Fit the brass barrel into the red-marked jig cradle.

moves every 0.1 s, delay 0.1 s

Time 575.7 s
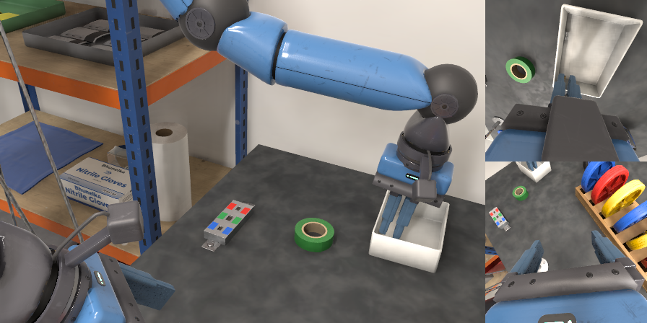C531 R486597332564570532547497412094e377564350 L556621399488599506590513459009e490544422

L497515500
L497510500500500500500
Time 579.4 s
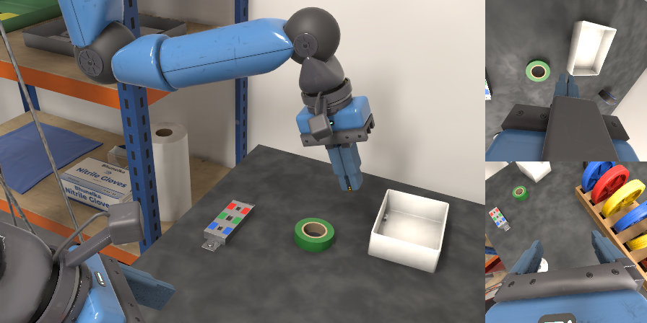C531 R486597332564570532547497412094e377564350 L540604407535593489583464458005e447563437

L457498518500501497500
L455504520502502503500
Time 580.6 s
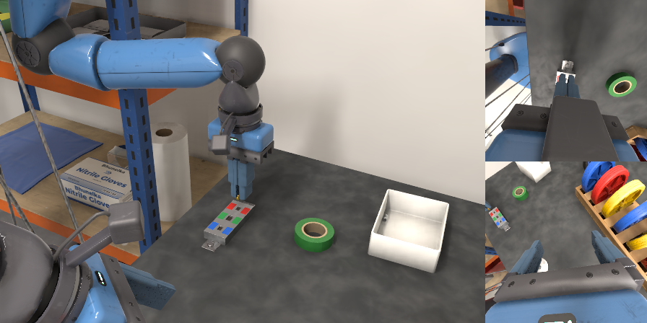C531 R486597332564570532547497412094e377564350 L499622424501600499588499452005e421563444

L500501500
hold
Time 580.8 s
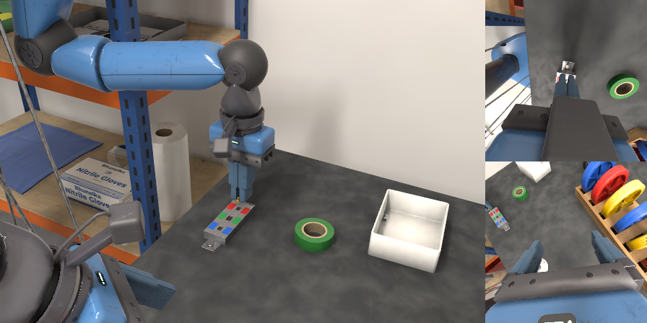C531 R486597332564570532547497412094e377564350 L500622424500600500587500452005e422563444

hold
hold
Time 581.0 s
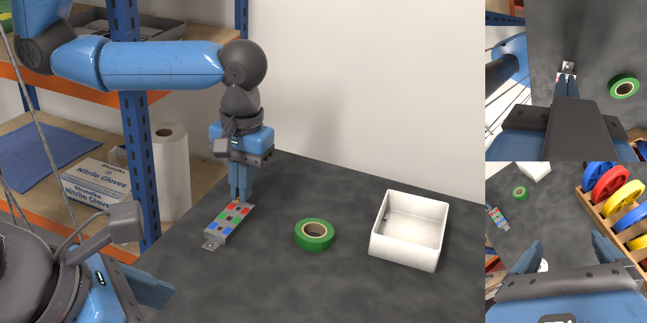C531 R486597332564570532547497412094e377564350 L499622424500600500587500452005e422563444

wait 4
L500504500
L501508500
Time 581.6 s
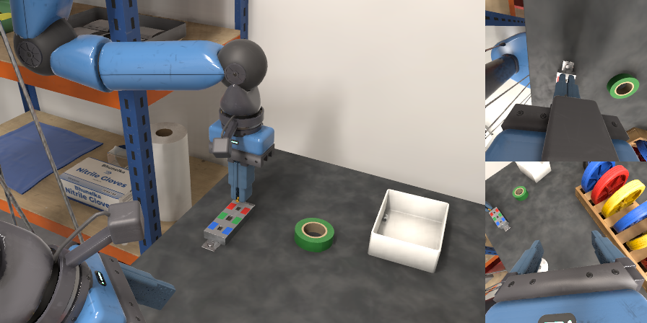C531 R486597332564570532547497412094e377564350 L499622424500600500587500452005e422563444

L501508499
L501506499
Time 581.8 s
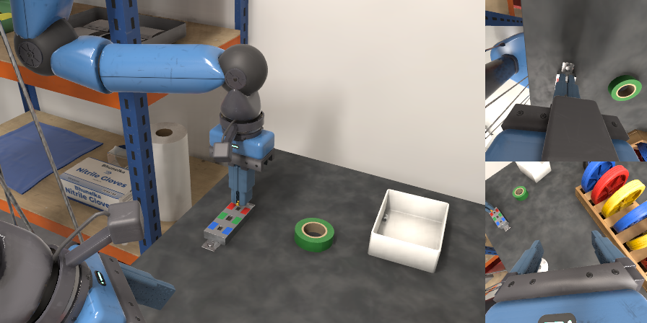C531 R486597332564570532547497412094e377564350 L500625424500600500587500452005e422563444

L500504500
L500503500
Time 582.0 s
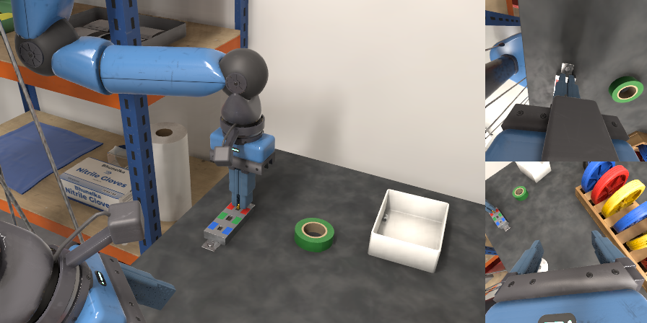C531 R486597332564570532547497412094e377564350 L500626424500600500587500452005e422563444

hold
hold
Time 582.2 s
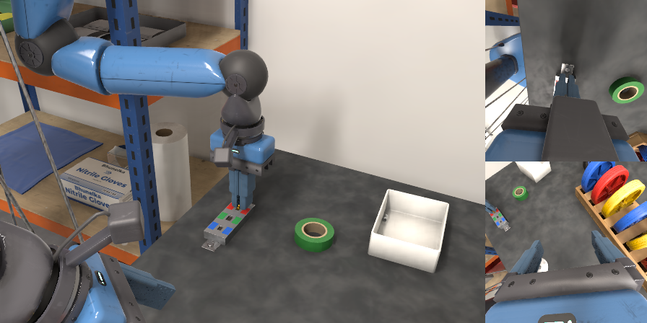C531 R486597333564570532547497412094e377564350 L500626424500600500587500452005e422563444

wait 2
L499501499
hold
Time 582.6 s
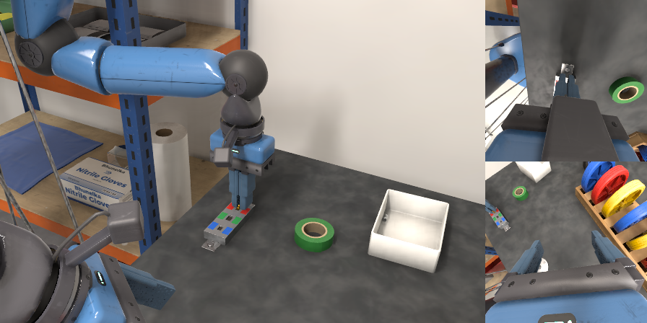C531 R486597333564570532547497412094e377564350 L500626424500600500587500452005e422563444

L498501499
L499501499
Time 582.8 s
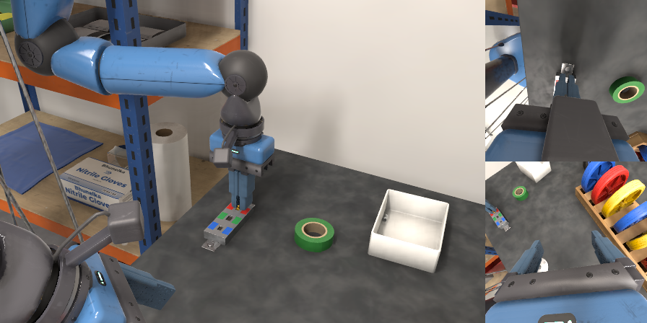C531 R486597333564570532547497412094e377564350 L500626424500600500588500452005e422563444

hold
hold
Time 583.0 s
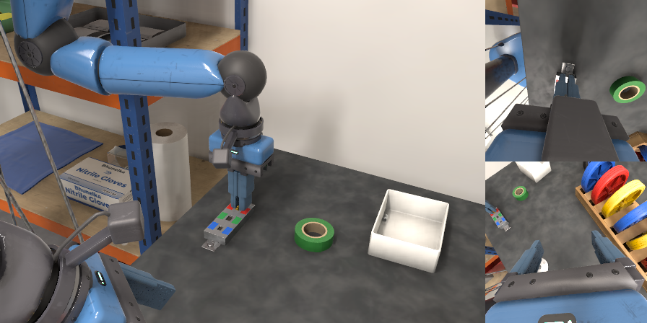C531 R486597333564570532547497412094e377564350 L499626423500600500588500452005e422563444

L500501500500499500514
hold
hold
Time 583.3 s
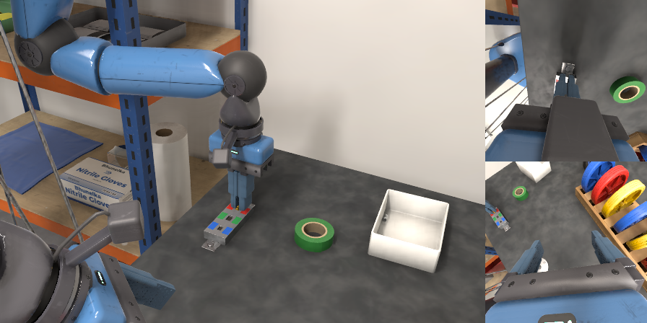C531 R486597333564570532547497412094e377564350 L499626423500600500588500452005e422563444

hold
hold
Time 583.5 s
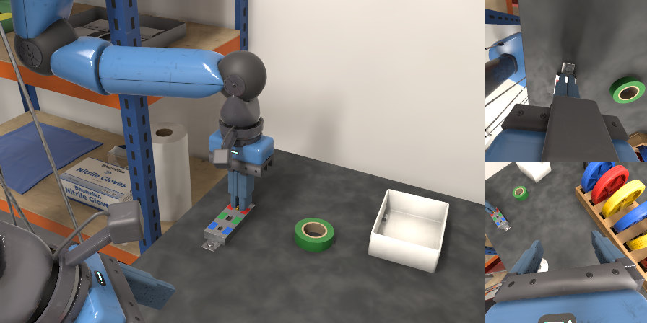C531 R486597332564570532547497412094e377564350 L499626424500600500588500452005e422563444

hold
L498497500500500499532
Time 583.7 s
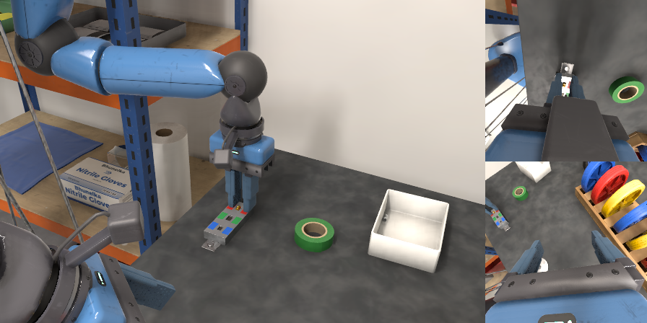C531 R486597332564570532547497412094e377564350 L500626423500600500588499452018e422563444

L498490501499500497500
L499482501498500492500
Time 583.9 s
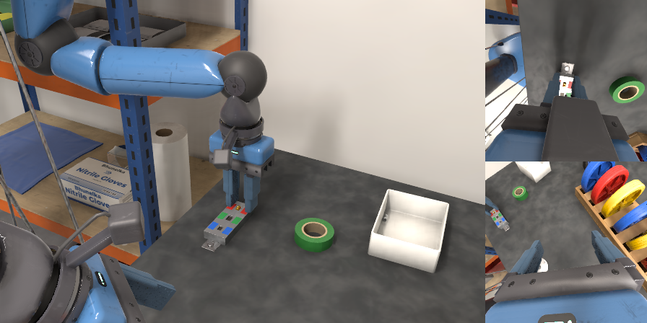C531 R486597332564570532547497412094e377564350 L499626423501600500588499452033e422563444

L497476501497500487500
L496473501496500484500
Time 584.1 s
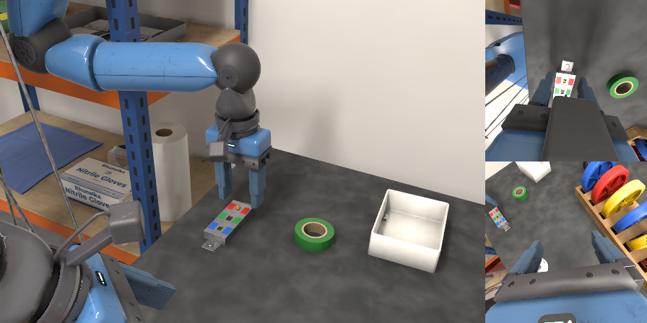C531 R486597333564570532547497412094e377564350 L499622424506600498588494452050e418562445

L495473501495500484500
L495478501496500487500
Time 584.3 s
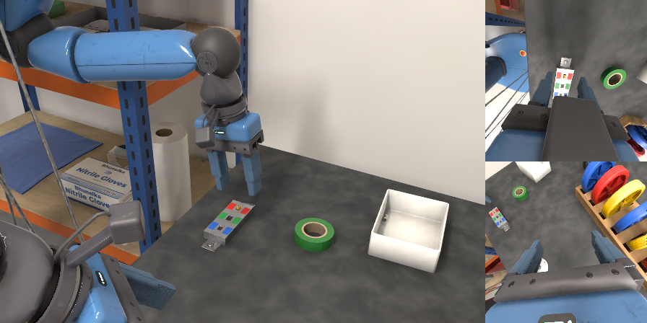C531 R486597333564570532547497412094e377564350 L498616424518598495586482453050e411560448

L497484501497500490500
L499491501498500494500
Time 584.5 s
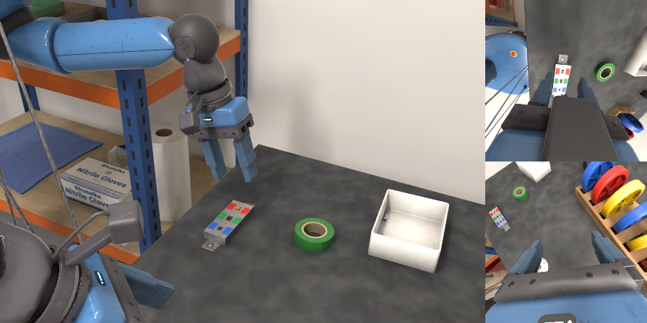C531 R486597333564570532547497412094e377564350 L497611424528596492584472453050e404557449

hold
L500499500
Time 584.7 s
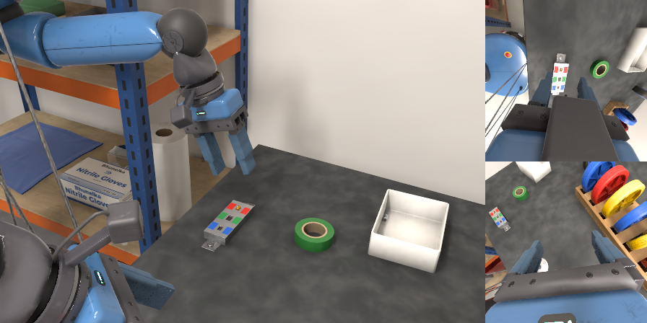C531 R486597333564570532547497412094e377564350 L497609424533594491582467454050e400556450

hold
hold
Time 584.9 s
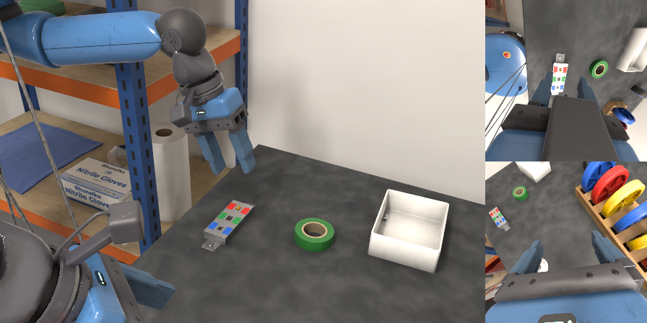C531 R486597332564570532547497412094e377564350 L497609424533594490582466454050e400556450

hold
hold
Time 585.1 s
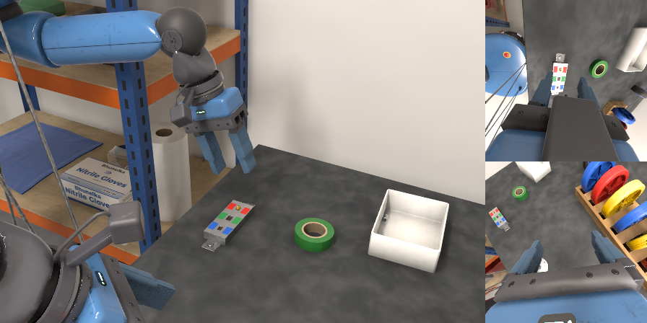C531 R486597332564570532547497412094e377564350 L497609424533594491582466454050e400556450

hold
hold
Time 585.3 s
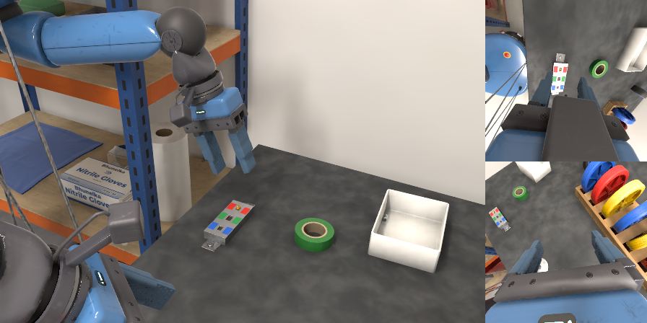C531 R486597333564570532547497412094e377564350 L497609424533594491582466454050e400556450

hold
hold
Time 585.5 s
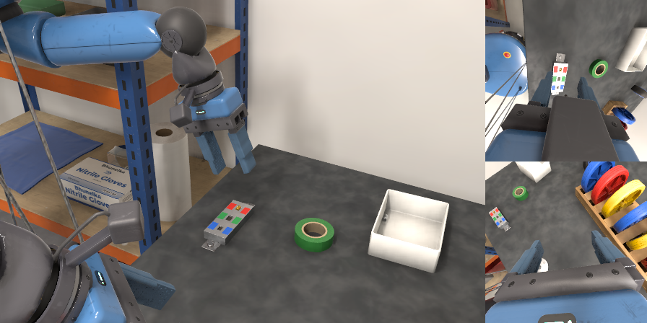C531 R486597332564570532547497412094e377564350 L497609424533594491582467454050e400556450

hold
hold
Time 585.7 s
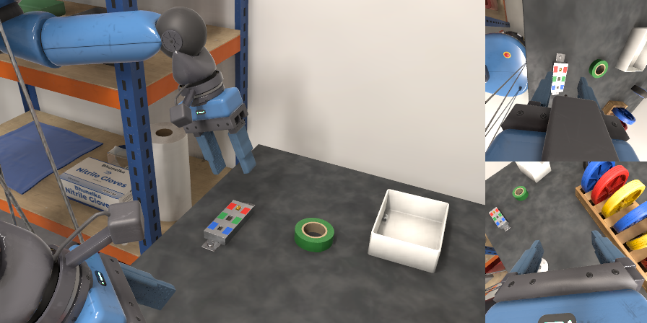C531 R486597332564570532547497412094e377564350 L497609424533594491582467454050e400556450

done
